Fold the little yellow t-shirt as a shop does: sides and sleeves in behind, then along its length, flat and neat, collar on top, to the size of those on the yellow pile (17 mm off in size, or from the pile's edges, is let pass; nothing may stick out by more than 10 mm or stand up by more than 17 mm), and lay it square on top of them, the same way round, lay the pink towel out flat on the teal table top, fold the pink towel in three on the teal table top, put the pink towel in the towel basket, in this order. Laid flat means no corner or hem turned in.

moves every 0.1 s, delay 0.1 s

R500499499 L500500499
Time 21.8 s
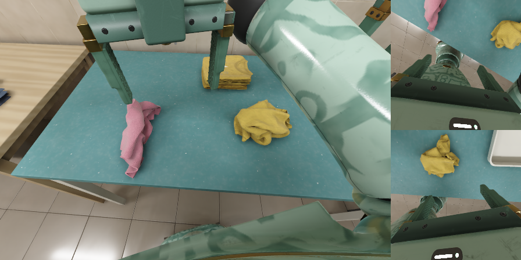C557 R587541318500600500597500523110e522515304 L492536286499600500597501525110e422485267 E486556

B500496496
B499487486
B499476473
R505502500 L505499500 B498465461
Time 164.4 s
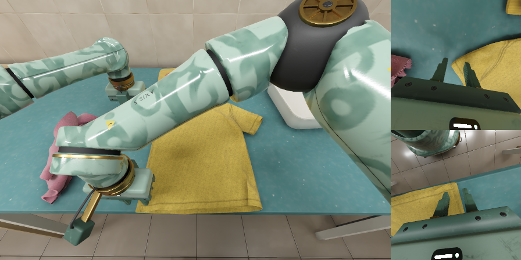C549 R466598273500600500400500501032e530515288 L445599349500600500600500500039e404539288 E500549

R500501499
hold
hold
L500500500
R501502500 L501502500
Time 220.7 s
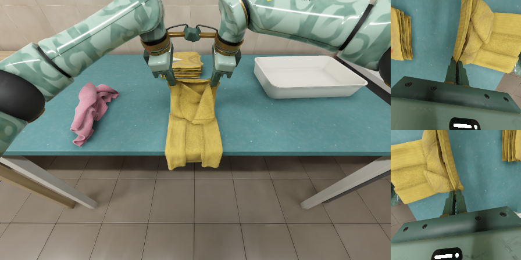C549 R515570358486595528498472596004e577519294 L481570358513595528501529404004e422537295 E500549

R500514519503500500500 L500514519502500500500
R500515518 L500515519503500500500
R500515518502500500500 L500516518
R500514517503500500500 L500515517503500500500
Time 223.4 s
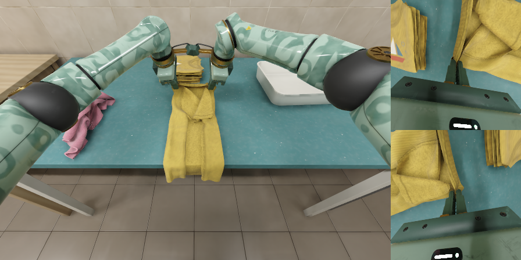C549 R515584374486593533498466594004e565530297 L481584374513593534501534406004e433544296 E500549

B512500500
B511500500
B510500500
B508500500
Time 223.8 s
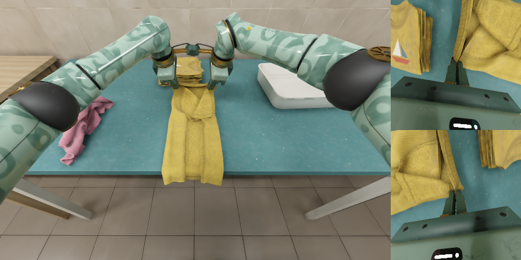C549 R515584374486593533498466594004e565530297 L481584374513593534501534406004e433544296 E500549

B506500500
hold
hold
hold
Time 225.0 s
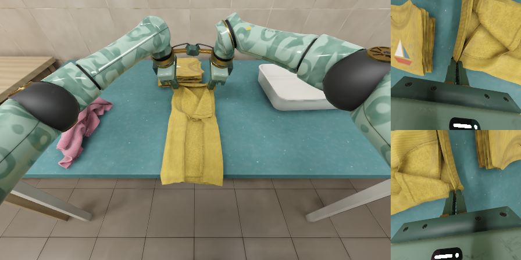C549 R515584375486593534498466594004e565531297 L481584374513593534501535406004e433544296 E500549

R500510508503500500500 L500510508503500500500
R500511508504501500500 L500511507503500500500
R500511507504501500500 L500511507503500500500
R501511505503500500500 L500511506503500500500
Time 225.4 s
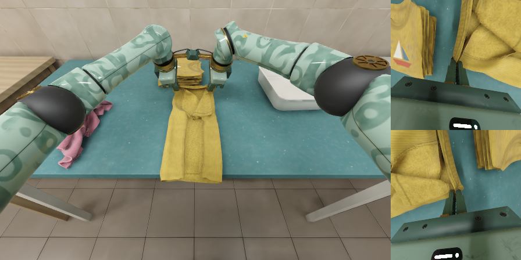C549 R515589378486592537499463593004e562534298 L481589378513592537501537407004e435546296 E500549

R500511504503500500500 L500511504504500500500
R500511503503500500500 L500511503504500500500
R500510503503500500500 L499510502503500500500
R501509503503500500500 L500509502502500500500
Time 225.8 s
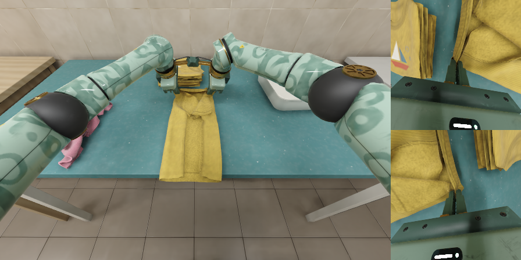C549 R515594380486590541499459591004e562537298 L481594380513590541501541409004e435549296 E500549

R501506503 L500506503502500500500
R500502503 L500502504
R499499504501500500517 L500499505501499500518
R500497505 L500497506
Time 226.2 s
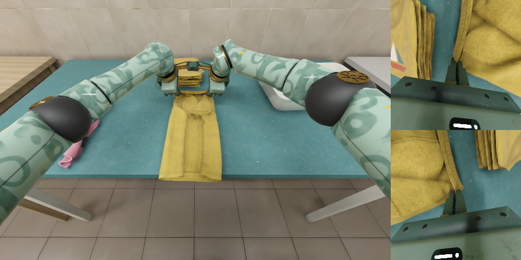C549 R515597382486589543499457590004e561540298 L481597381514589543500543410004e436551296 E500549

R500497505500500500514 L500496505500500500517
R500496504 L500495504
R500495503500500500504 L500495503500500500504
R501491501 L499492500
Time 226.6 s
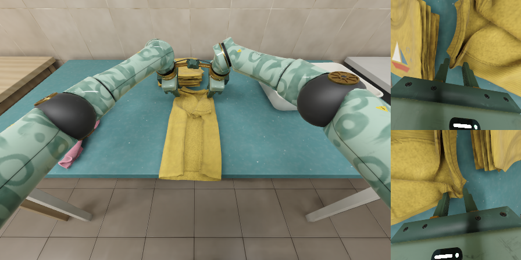C549 R515596384486589543499457590032e558540297 L481596384513589543501543410032e440549296 E500549

R503488498501500500503 L497488498501500500504
R506483496 L494483496
R508479495500500500503 L493479494500500500503
R510475494 L491475493
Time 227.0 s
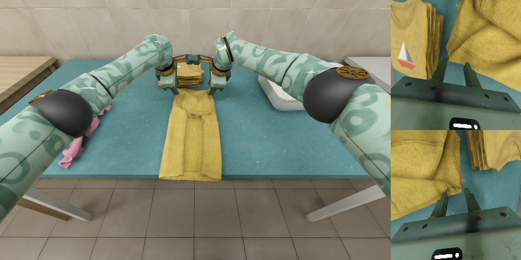C549 R516591384486589544499456590039e561537298 L480591383513589544501544410040e437547296 E500549

R511474493 L490474493
R511475493 L490475493
R510477493 L491477493
R508481494 L493481494
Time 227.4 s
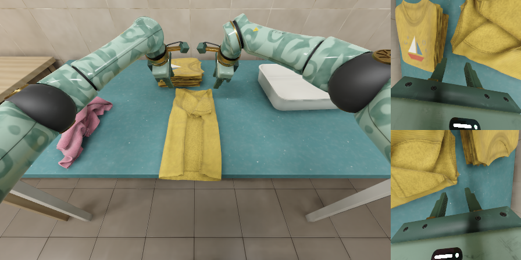C549 R521581381486589544499456590042e568530297 L476581381513589544501544410043e431544296 E500549

R506486496500500500503 L495486496
R503492498 L497492498
hold
hold
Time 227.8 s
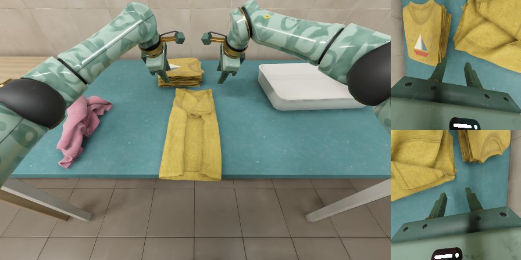C549 R523575380486589544499456590045e572527296 L473575379513589544501544410043e428542296 E500549

hold
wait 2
R499499497499498499500 L496499498500500500503
R498500495498495498497 L491498498500500500504
R498500494498493497500 L487498498
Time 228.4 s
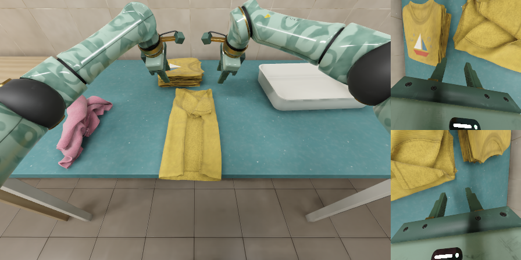C549 R523575379486589543498457590045e572527296 L473575379513589543501544410044e427542296 E500549

R498500493498491496500 L486498497e486498497
R498500492497489495500 L484498496
R497500490497488494500 L482497496
R496500490497487494500 L481498496
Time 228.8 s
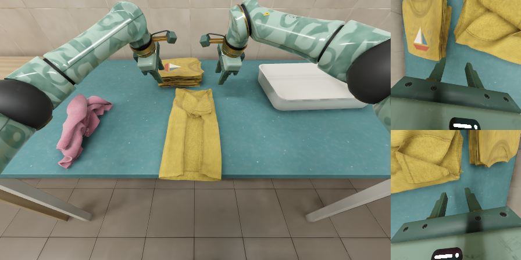C549 R522575377486592538483460590042e571526296 L467574378513589544501544410047e421542294 E500549

R496501489496486494497 L480498496500500500504
R496501489496486494500 L479498496
R496501489496486494500 L480498496
R496501489496486493500 L480498496
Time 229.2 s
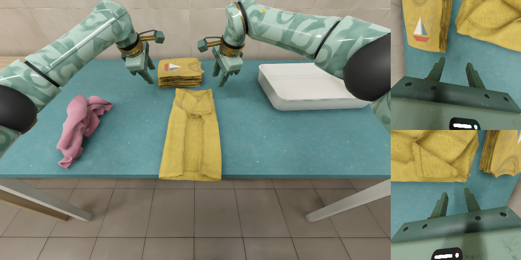C549 R521576373487595530462467587039e569525296 L458574377513589544501544410051e414542292 E500549

R496501489496486493500 L480497496
R496502490496486494500 L480497496
R496502491496486494500 L482498496500500500503
R496503491496486495500 L484498497
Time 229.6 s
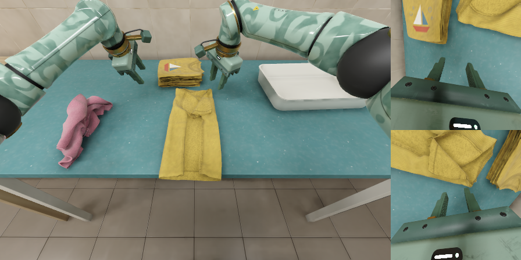C549 R519577368491597522442477578039e565523297 L450573375513589543501544410051e408543290 E500549

R496504491497485497497 L485498497500500500504
R496507491497484497500 L487498497
R496508491496484497500 L491499498
R495509491496483497500 L493499499
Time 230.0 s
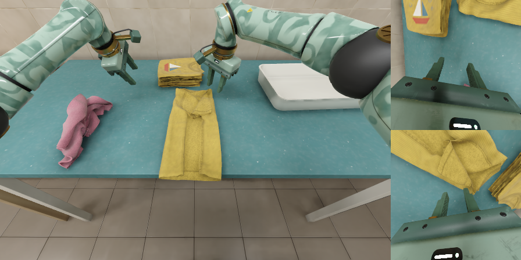C549 R517579365493599515424485564036e562524297 L443573374513589543501544410055e404543288 E500549

R495511491496482497500 L495499499
R495512491496483496500
R496512491497484497500
R495511492497484497500
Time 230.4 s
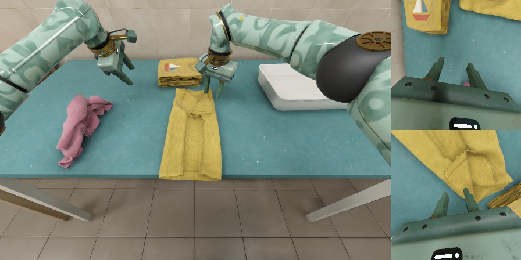C549 R515584361495600507410493543036e558526297 L441573374513589543501544410055e403543287 E500549

R496511493497485497500
R496510493497487497500
R497509494498489498500
R498506496498492499500
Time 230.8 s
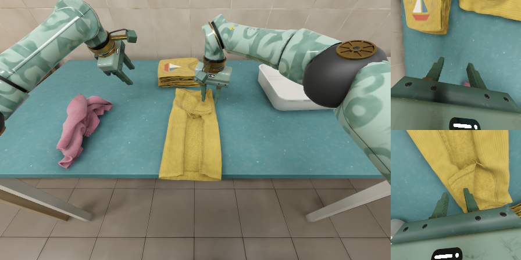C549 R514589358499600502402498522036e554528297 L441573374513589543501544410055e403543287 E500549

R499504497499495499500
R499502498500497499500 L500499499
hold
hold
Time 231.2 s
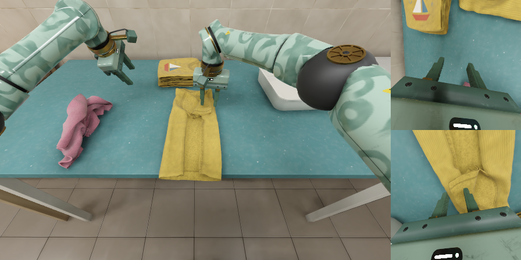C549 R513592357500600500401500513036e553529297 L441573374513589543501544410055e403543287 E500549

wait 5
R501504500
R501509500
R500511500
R499510499
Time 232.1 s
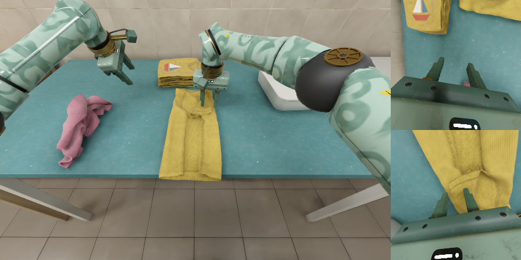C549 R513594357500600500401500513036e552531297 L441573374513589543501544410055e403543287 E500549

R500510499
R500510499
R500506500
R500501500500500500492
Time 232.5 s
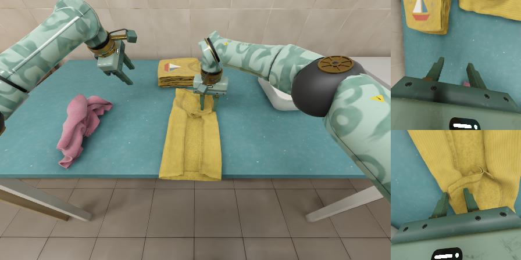C549 R513598357500600500401500513036e552533297 L441573374513589543501544410055e403543287 E500549

R499499499
R497499499500500500490
R496499500
R496499500
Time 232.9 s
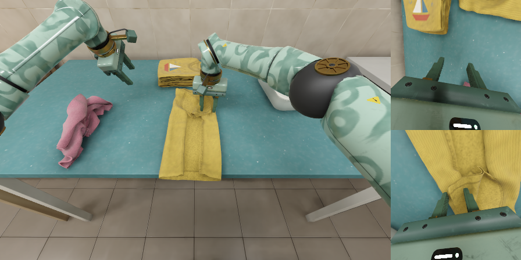C549 R512599357500600500401500513036e551534297 L441573374513589543501544410055e403543287 E500549

R496499500500500500490
R497499500500500500490
R496500500500500500492
R496500500500500500492
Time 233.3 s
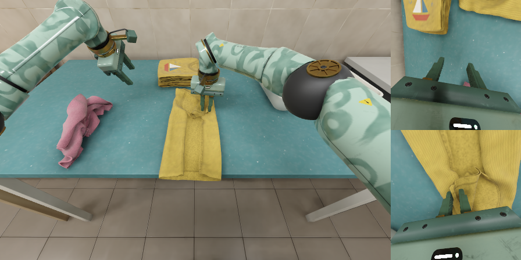C549 R511599358500600500401500513016e548534297 L441573374513589543501544410055e403543287 E500549

R496499499500500500495
R497499499
hold
hold
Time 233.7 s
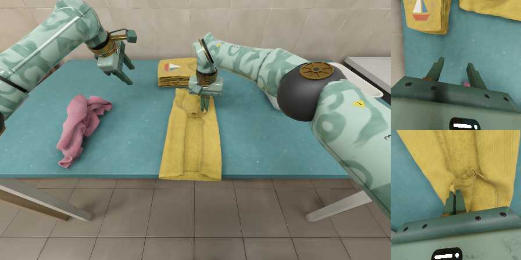C549 R509599358500600500401500513003e546535296 L441573374513589543501544410055e403543287 E500549

R500499500
hold
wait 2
R500499499 L500499499
R500499497 L500499497 B502500500
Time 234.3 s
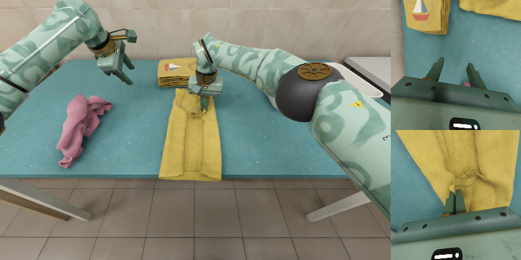C549 R509599358500600500401500513003e546535296 L441573374513589543501544410055e403543287 E500549

R500499495 L500499495 B504500500
R500500494 L500500493 B506500500
R501500492 L500500491 B508500500
R500499489 L500499490 B510500500
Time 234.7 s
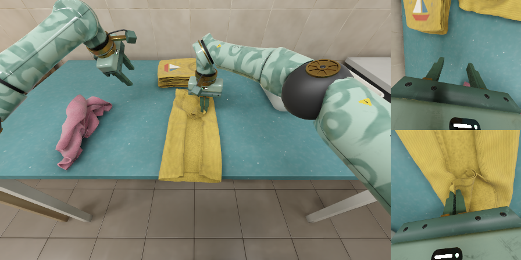C549 R509599356500600500401500513003e549534297 L441573372513589543501544410055e401544286 E500549

R500499488 L500499488 B511500500
R500499487 L500499486 B513500500
R500499485 L500499485 B514500500
R501500485 L500500485 B515500500
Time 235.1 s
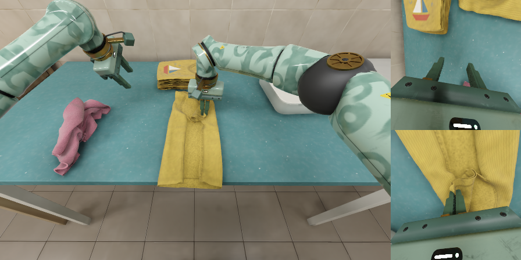C549 R509599351500600500401500513003e556532298 L441572367513589544501544410055e397544284 E500549

R501499484 L501500484 B516500500
R500499483 L500499483 B516500500
R500499483 L500500483 B516500500
R500499484 L500500484 B516500500
